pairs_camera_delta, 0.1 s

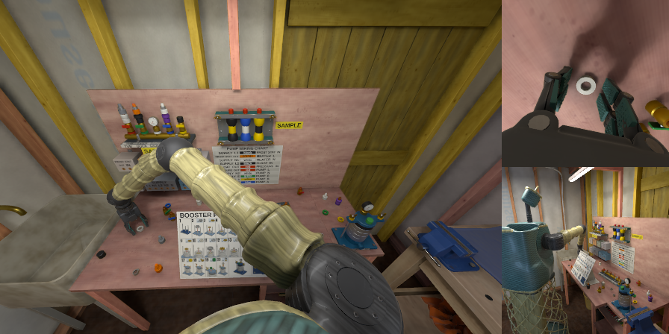R -614 325 913, 1 82 58, 65 -44 62, 56. Base. Head -49 35. Camera 822, 0 -81 -58

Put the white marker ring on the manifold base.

position x=+0 y=+6 z=+5 rotation rx=+0.1 ry=+0.0 rz=+0.1 | base forward=+0 left=+0 turn_left=+0.0 | head pan=+0.1 tilt=+0.0
